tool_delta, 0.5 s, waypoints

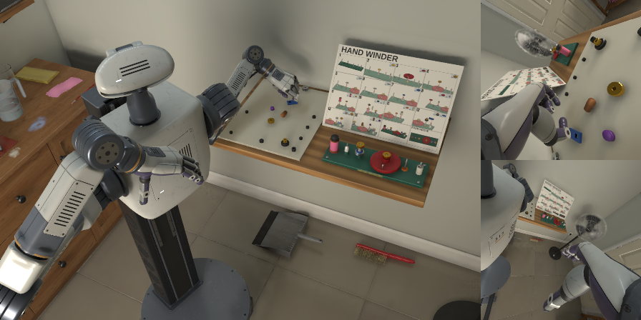R -219 728 678, -1 100 0, 83 0 56, 96, tips 15 -12 123, 21 106 124, 4 106 125, -13 107 122, -28 104 102. L 95 1122 1464, 38 91 15, -67 16 72, 15, tips 17 -26 107, 17 -68 108, 6 -43 74, -10 -40 66, -22 -39 59. Base. Camera 1186, -6 70 71, 100 9 0

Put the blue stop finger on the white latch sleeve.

L481521535502527565501t500500500i500499500m500500500l500500500 B500500500
